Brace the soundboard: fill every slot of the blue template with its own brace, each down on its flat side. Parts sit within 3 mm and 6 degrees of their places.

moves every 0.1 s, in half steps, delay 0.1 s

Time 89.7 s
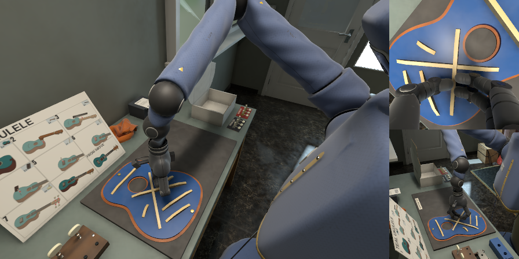C538 R479650351503599490467510594001t500487659i515511659m485510660e533511437

R499502498
R497502497
R496500495
R496498495
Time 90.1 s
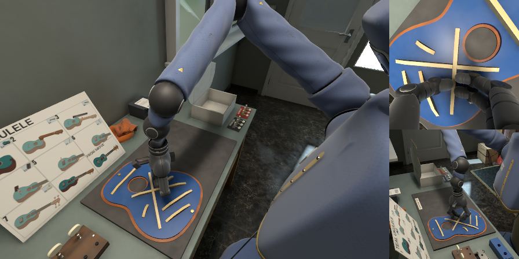C538 R479650351503599490467510594001t500487659i515511660m485511660e533511437

hold
R499500498
R501502497
R502502499
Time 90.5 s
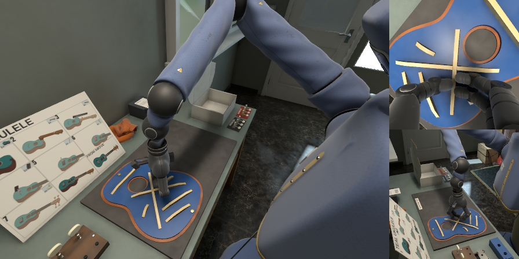C538 R479650351503599490467510594001t500487659i515511660m485511660e532511437

R504502498
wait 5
R501500497t500502499i500499499m500498499
Rt500501500i500499500m500499500
Rt500498500i500502500m500502500
Rt500497500i500503500m500503500
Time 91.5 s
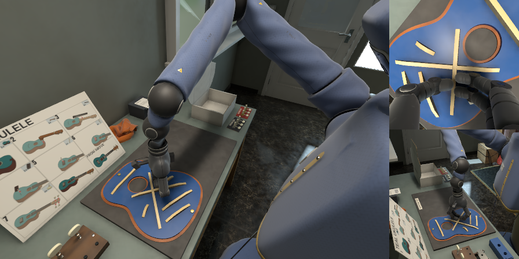C538 R479650351503599490467510594001t500487659i515511660m485511660e532511437

Rt500495500i500505500m500505500
R499498498t500493500i500507500m500507500
hold
hold
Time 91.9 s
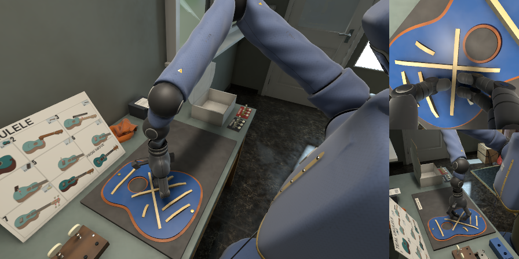C538 R479651351503599490467510594015t500480659i515518660m485518660e532512437

hold
R501484497
R501470497t500497500i500503500m500503500
R501460497t500488501i500511500m500512500
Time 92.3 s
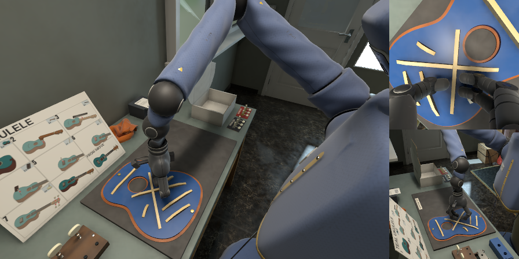C538 R479648351503600491467510594019t500479659i515520660m485519660e534510437

R499460498499500503500t500487500i500513500m500513500
R497456497498500512500
R492450497497500519500t500496499
R490442496497500525500t500499500
